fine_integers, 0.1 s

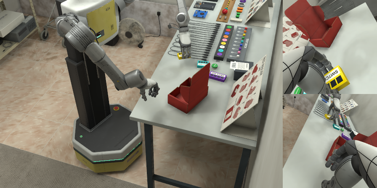R 553 -118 977, 0 0 -100, 1 100 0, 32, tips 15 27 134, 24 74 136, 6 75 135, -11 75 131. L 422 397 905, 0 1 -100, -76 65 0, 43, tips 14 -20 134, 25 -79 135, 6 -80 135, -12 -80 131. Base. Camera 1472 -1158 2240, -51 54 -67, 76 65 -4
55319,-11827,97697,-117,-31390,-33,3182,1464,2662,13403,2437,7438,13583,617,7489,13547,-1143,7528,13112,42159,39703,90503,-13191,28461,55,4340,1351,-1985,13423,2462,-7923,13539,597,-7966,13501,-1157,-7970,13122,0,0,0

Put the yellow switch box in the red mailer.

55328,-11809,97708,-117,-31393,-30,3190,1434,2676,13400,2436,7454,13586,615,7493,13544,-1140,7533,13109,41820,39088,93108,-13174,28422,-57,2845,1456,-3185,13270,2409,-7233,13432,583,-7629,13427,-1157,-7843,13105,-1,-2,0
